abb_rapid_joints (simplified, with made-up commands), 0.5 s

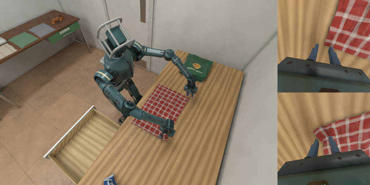R joints 92 19 -121 43 114 -70 110, 631 -232 861, 2 0 -100, -100 1 -2, 34. L joints 92 21 -118 47 106 -60 -66, 664 228 865, 22 -1 -98, -98 1 -22, 33. Torso joints 379. Base. Camera 646 -590 1902, -34 46 -82, 84 55 -4
T_ROB_R: MoveAbsJ [92.4,18.6,-121.2,43.1,114.2,-70.2,110.4], v10, fine, tool0;
T_ROB_R: g_MoveTo 34.1;
T_ROB_L: MoveAbsJ [92.0,21.0,-117.7,47.1,105.7,-60.2,-66.1], v10, fine, tool0;
T_ROB_L: g_MoveTo 33.4;
Set_torso [378.7];
Set_base [0.0,0.0,0.0];

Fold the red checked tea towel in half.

T_ROB_R: MoveAbsJ [102.1,32.0,-122.3,72.2,108.4,-68.5,124.5], v300, fine, tool0;
T_ROB_L: MoveAbsJ [102.0,32.8,-122.1,71.9,104.8,-63.4,-56.1], v200, fine, tool0;
Set_torso [376.7];
Set_base [-0.1,0.2,0.0];
